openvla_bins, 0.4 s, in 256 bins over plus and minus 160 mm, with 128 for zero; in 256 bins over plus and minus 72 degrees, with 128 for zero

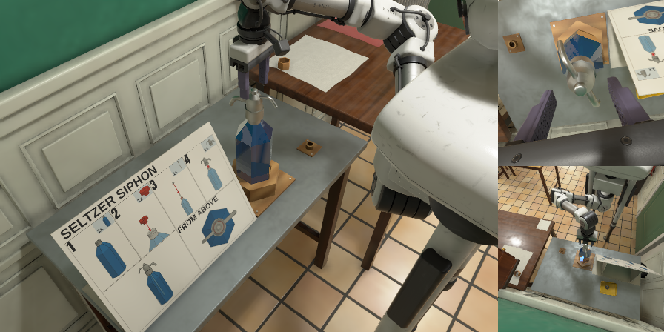R 12 -186 918, 1 69 72, -59 59 -55, 63. Base. Camera 1632, -1 -70 -72

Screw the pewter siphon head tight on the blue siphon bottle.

128 150 151 127 98 97 146 128 128 128
